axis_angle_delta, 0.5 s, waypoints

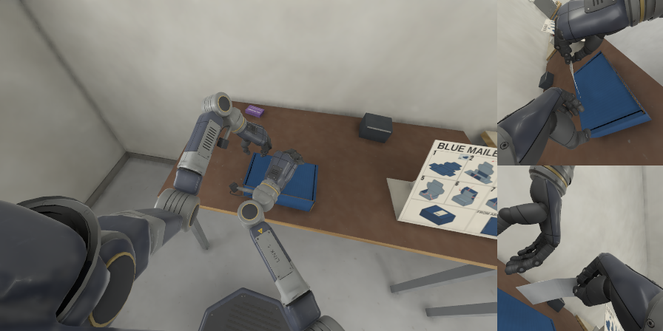R 549 17 983, 80 -40 -45, 50 2 87, 0, tips 15 39 124, 21 49 125, 4 47 125, -13 47 122, -28 49 109. L 587 147 927, 15 3 -99, -21 98 0, 35, tips 15 -22 124, 21 -72 125, 4 -72 125, -13 -73 121, -27 -75 109. Base. Camera 106 24 1480, 59 18 -79, 30 -96 0

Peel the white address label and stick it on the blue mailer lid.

right position: 0.4 0.1 -0.2; rotation: -0.82 -0.02 -0.57 7.0; thumb: -0.1 1.3 -0.4; index: -0.1 -0.8 -0.3; middle: 0.0 -0.4 -0.1; ring: 0.0 0.1 0.0; little: 0.0 0.1 0.0
left position: 2.0 -1.6 -0.8; rotation: -0.02 0.24 -0.97 8.8; gripper: 3.6; thumb: 0.0 0.0 0.0; index: 0.0 0.0 0.0; middle: 0.0 0.0 0.0; ring: 0.0 0.0 0.0; little: 0.0 0.0 0.0
base: 0.0 0.0 0.0
